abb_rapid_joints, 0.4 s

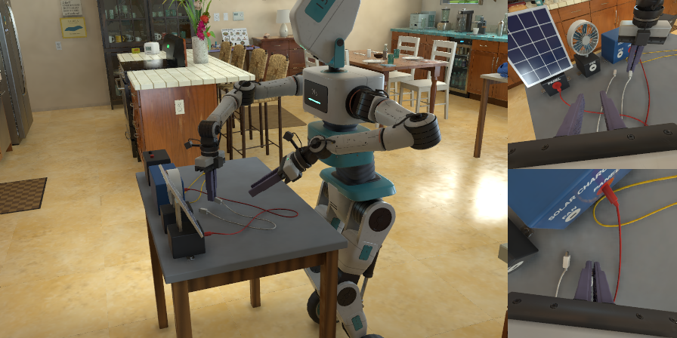R joints 90 -2 -110 51 -78 74 99, 560 6 40, 2 0 -100, -73 -68 -2, 5. L joints 107 88 -127 135 39 -28 -132, 468 241 145, 71 -40 -58, -47 -88 3, 34. Torso joints 373. Base. Camera 897 1615 736, -28 -90 -34, -95 31 -3
T_ROB_R: MoveAbsJ [90.4,-2.3,-109.8,50.9,-77.5,74.2,98.5], vmax, fine, tool0;
T_ROB_R: g_MoveTo 4.5;
T_ROB_L: MoveAbsJ [107.3,87.6,-127.2,135.5,38.8,-27.9,-131.8], vmax, fine, tool0;
T_ROB_L: g_MoveTo 33.5;
Set_torso [372.5];
Set_base [0.0,0.0,0.0];

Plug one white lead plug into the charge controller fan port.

T_ROB_R: MoveAbsJ [99.4,10.8,-110.5,83.0,-82.4,63.2,112.4], vmax, fine, tool0;
T_ROB_R: g_MoveTo 0.0;
T_ROB_L: MoveAbsJ [104.5,85.7,-126.9,136.6,39.1,-22.6,-120.1], vmax, fine, tool0;
T_ROB_L: g_MoveTo 37.5;
Set_torso [375.3];
Set_base [0.2,0.0,0.0];
